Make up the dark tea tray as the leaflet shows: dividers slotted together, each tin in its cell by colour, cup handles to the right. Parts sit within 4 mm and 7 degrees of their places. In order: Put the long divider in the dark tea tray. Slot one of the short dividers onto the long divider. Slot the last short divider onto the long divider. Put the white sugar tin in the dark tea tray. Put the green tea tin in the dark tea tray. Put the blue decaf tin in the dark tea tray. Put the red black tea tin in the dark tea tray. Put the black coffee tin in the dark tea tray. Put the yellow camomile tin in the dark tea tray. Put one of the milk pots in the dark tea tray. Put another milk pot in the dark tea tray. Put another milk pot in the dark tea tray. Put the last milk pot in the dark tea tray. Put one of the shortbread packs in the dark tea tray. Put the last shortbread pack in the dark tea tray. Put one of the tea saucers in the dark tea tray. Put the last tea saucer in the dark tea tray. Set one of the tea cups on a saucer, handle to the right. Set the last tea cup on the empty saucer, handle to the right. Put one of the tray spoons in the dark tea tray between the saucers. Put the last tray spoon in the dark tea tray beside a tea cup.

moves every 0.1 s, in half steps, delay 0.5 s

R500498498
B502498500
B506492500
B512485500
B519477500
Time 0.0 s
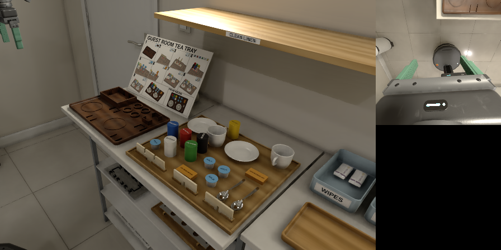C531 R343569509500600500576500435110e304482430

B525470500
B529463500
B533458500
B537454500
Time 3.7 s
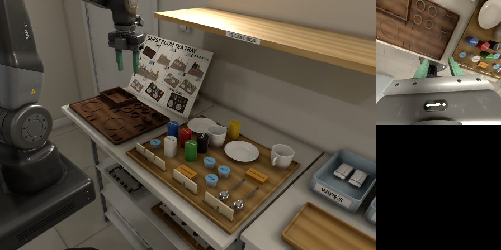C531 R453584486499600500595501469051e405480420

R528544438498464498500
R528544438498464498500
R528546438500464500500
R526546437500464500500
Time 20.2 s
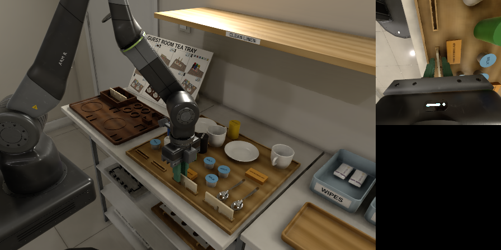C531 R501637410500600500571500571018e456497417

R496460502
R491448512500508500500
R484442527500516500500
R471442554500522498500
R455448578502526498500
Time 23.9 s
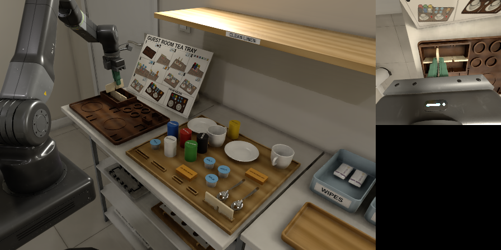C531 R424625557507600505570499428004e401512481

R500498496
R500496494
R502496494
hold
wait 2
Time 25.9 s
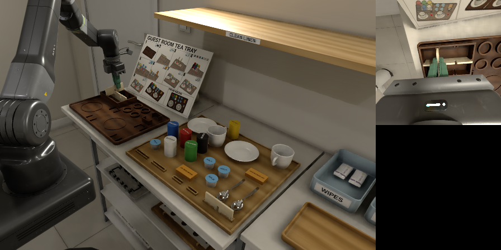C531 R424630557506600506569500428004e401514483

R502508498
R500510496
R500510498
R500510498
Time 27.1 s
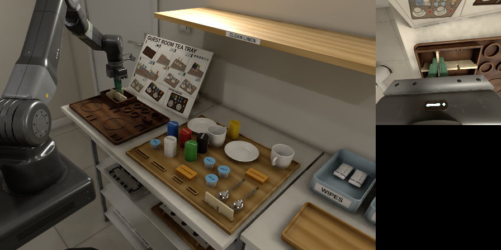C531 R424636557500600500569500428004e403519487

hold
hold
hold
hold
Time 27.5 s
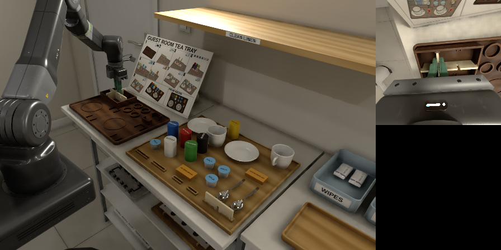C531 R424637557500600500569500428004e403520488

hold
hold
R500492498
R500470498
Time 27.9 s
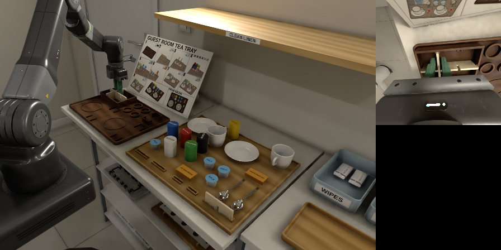C531 R424637557499600500569500428015e403520488

R505448490500502500500
R522448461500512498500
R542462430500524500500
R551476413500526500500
R556488407500524500500
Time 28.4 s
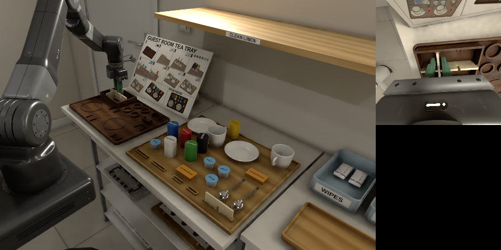C531 R424637557499600500569500428015e403520488

R556492405500522500500
R556492405500522500500
R556494405500522500500
R558494403498522500503
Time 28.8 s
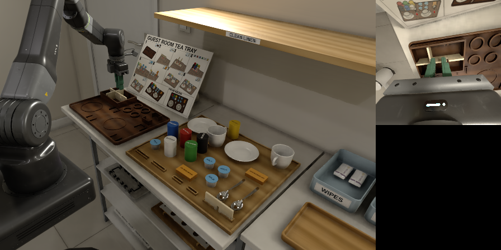C531 R428628550500600500562500422015e405511480

R558494403498522500500
R556492405500522498500
R556492405500522498500
R556494405498522500500
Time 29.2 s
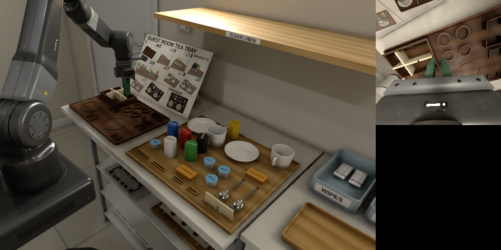C531 R441625529500600500547501412015e411502469

R558494405498522500500
R556494405500522500500
R556494403500522500500
R556492405498524498500
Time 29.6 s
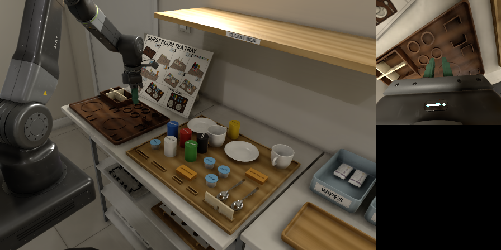C531 R453624509500600500532501405018e417496459

R556492405498524498500
R556494405500522500500
R556496405500522500500
R556496405498522498500
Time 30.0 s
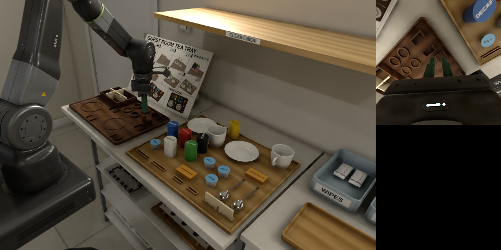C531 R466623488499600500515501401018e424492448

R556496407498522498500
R556496407498522500500
R558498405498522500500
R558498405498522498500
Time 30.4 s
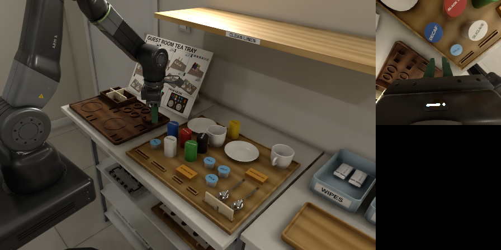C531 R478622468499600501498501400018e430490438

R556500407498522498500
R556502407498522500500
R558506407500522500500
R558510407500522498500
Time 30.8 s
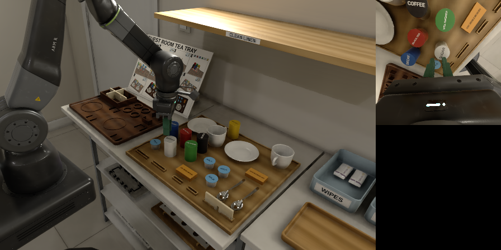C531 R490621447499600501481500402018e436490430

R556512407498522498500
R556512407498522500500
R556512407498522500500
R556514407498522500500
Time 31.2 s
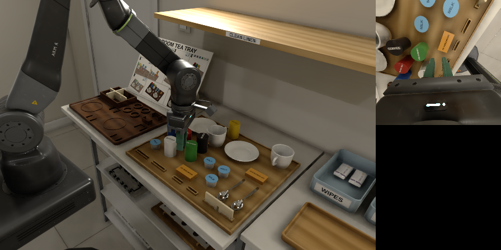C531 R503622426499600500465500406018e444491421

R553512409498522498500
R551512415500522498500
R538512434500522500500
R525512455498518500500
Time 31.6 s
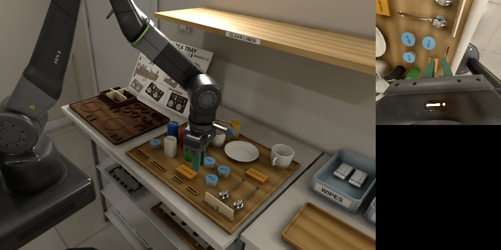C531 R515624406500600501450500414018e455496412

R511506479498510498500
hold
hold
hold
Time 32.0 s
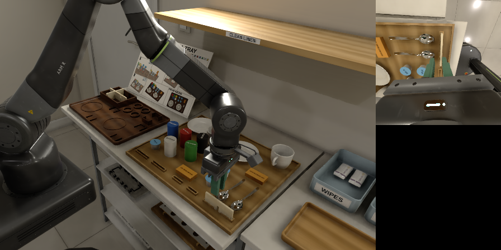C531 R527627386500600501436500423018e465502403

hold
hold
R496498502
R496498504
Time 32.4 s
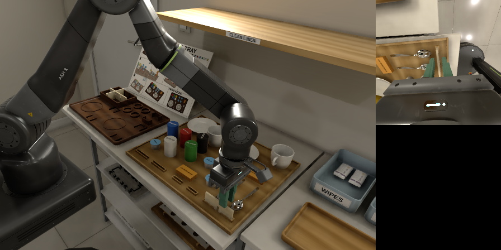C531 R531629380500600500429500429018e468505399

R496498504
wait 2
R498514502
R498530504
R498536504
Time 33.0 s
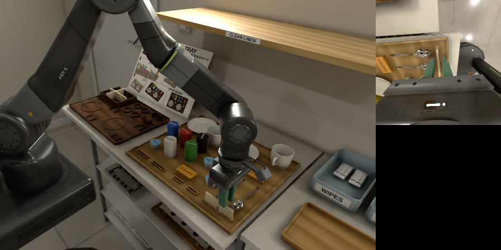C531 R531629380500600500429500429018e468505400

R498530502
R496518500
hold
hold
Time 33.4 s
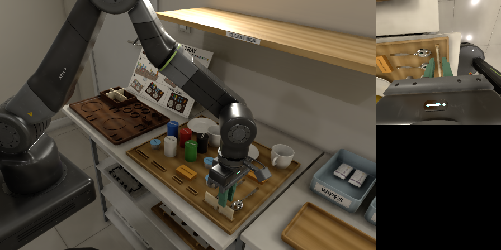C531 R531630380500600500429500429018e468505400

R498496500500500500482
hold
hold
hold
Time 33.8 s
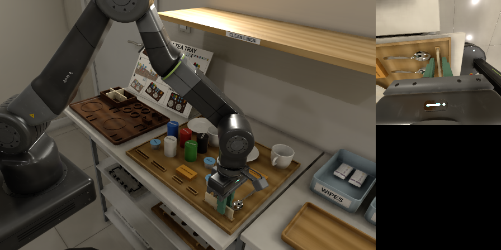C531 R531637381500600500429500429018e472509400

hold
hold
hold
hold
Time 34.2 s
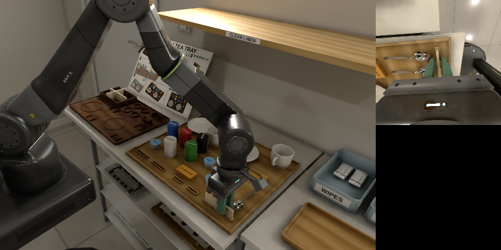C531 R530637381500600500429500429018e472509400

R498480500
R496462504500498500500
R489452515500492500500
R478454535500484500500
R462460562500478500500
R449470585502476498500
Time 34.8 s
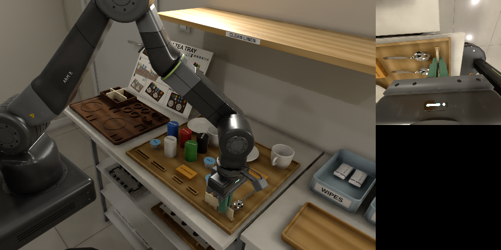C531 R530637381500600500429500429004e472509400

R442476595502476498500
R440478595502476500500
R442478595502476500500
R442478597502476500500
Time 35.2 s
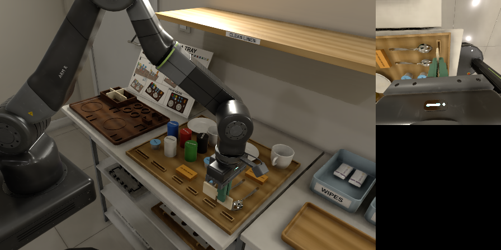C531 R528628384500600500434500425004e465503402

R442478597500476498500
R442478595500476498500
R440482597502476500500
R440486597502476500500
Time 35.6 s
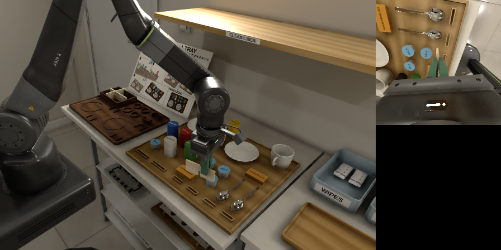C531 R517622404501600501449501414004e454495411

R442492597502476498500
R442498597502476498500
R440500597502476500500
R442500599502476500500
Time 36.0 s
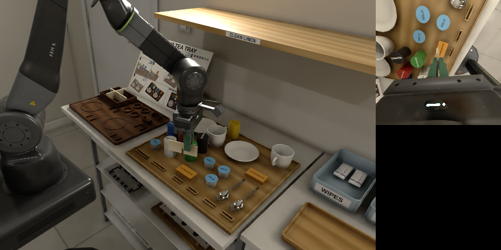C531 R506618423502600501463501407004e442490420

R442502597502476498500
R442504597502474498500
R442504597502474500500
R442504597502476500500
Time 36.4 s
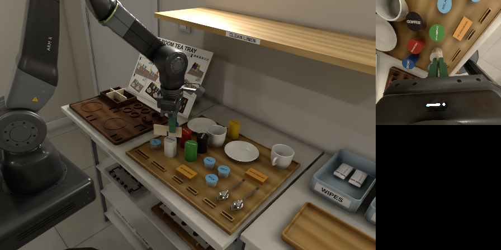C531 R492616446503600502483502401004e433488427

R442506597500476498500
R442506599500476498500
R442508599502476500500
R442506597502476500500
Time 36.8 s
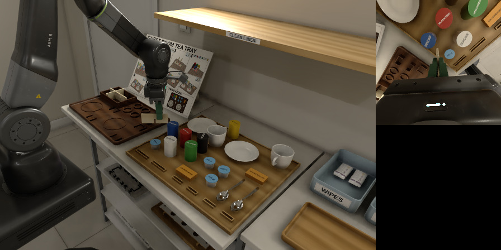C531 R480617468504600503502503400004e426488435

R444506597502476498500
R444508597502476498500
R442508597500476498500
R442508597500476498500
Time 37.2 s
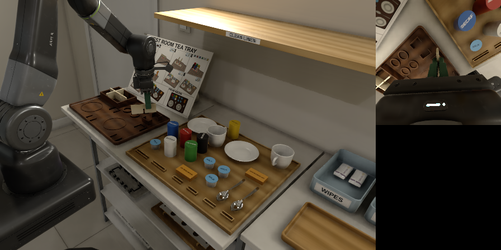C531 R467618489505600503520502402004e421490444

R442506597502476498500
R444506595502474498500
R444508593500474498500
R447512589500476498500
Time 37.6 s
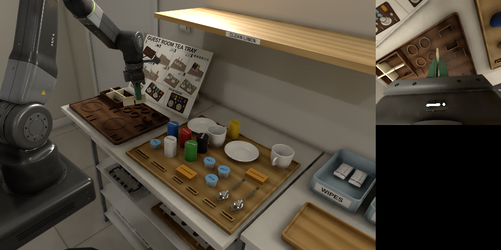C531 R455620510505600504538502407004e416494455

R458514568500478498500
R473514543502482500500
R489508517502490500500
hold
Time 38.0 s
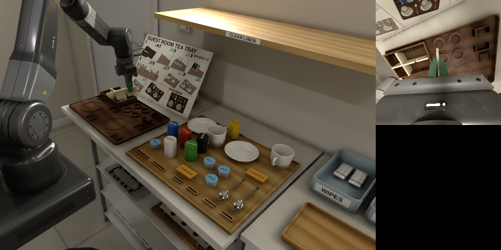C531 R442621532506600505555501416004e410500467

hold
hold
R500498498
hold
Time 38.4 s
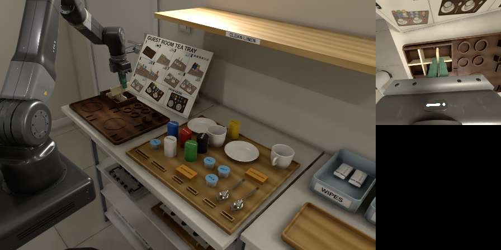C531 R433625548506600506568500426004e405508476

hold
hold
R502498496
R502498494
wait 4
